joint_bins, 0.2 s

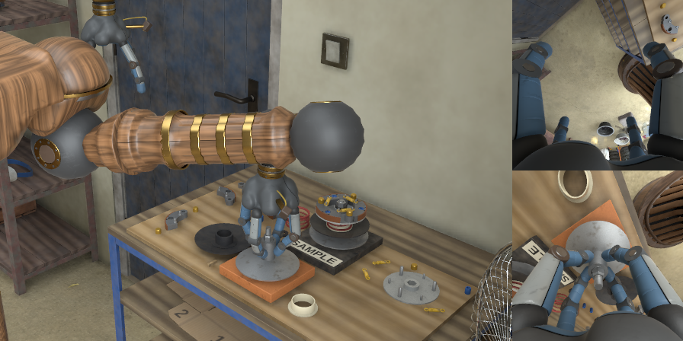R joints 84 102 -106 132 88 -70 -44, 467 -428 90, 0 0 -100, 0 100 0, 27, tips 0 -23 177, 24 -1 178, 0 23 177, -23 0 177. L joints 45 101 -79 103 -77 98 -30, 664 187 312, 0 0 -100, 0 -100 0, 195, tips 0 110 179, 110 0 179, 0 -110 179, -110 0 179. Torso joints 300. Camera -689 -1043 900, 79 44 -43, 50 -87 2

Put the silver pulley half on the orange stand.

128 127 127 128 127 128 128 18 127 111 138 156 130 146 126 151 144 106 128 142 128 128 128 128 128 128 128 255 128 128 128 128 128 128 128 128 128 128 128 128 128
